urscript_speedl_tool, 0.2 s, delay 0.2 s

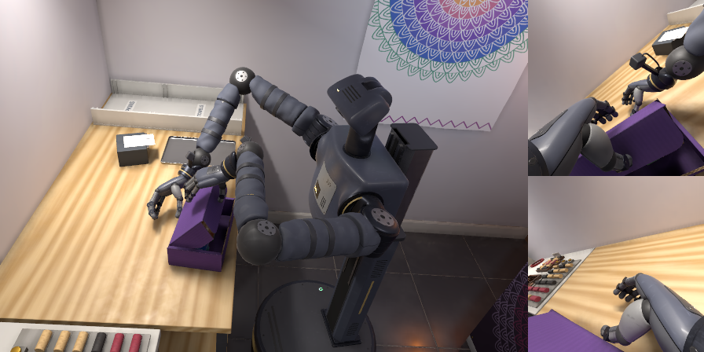R -234 923 916, 8 55 -83, -100 8 -4, 60, tips 16 10 124, 21 84 125, 4 85 126, -12 85 122, -28 87 110. L -103 809 892, -10 99 1, 99 10 -7, 72, tips 14 -2 124, 21 -89 126, 4 -89 125, -13 -90 122, -28 -92 108. Base. Camera 1834, 6 62 78, 100 -9 0

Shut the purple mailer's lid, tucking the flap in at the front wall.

speedl(in_tool([0.000, 0.000, 0.000, 0.00, 0.00, 0.00]), a=5) # right
rq_move(86) # right
set_thumb([0.000, 0.000, 0.000]) # right
set_index([0.000, 0.000, 0.000]) # right
set_middle([0.000, 0.000, 0.000]) # right
set_ring([0.000, 0.000, 0.000]) # right
set_little([0.000, 0.000, 0.000]) # right
speedl(in_tool([-0.001, 0.039, 0.065, 0.21, 0.00, 0.00]), a=5) # left
rq_move(99) # left
set_thumb([0.004, -0.003, 0.005]) # left
set_index([0.000, 0.000, 0.000]) # left
set_middle([0.000, 0.000, 0.000]) # left
set_ring([0.000, 0.000, 0.000]) # left
set_little([0.000, 0.000, 0.000]) # left
set_base([0.000, 0.000, 0.00])
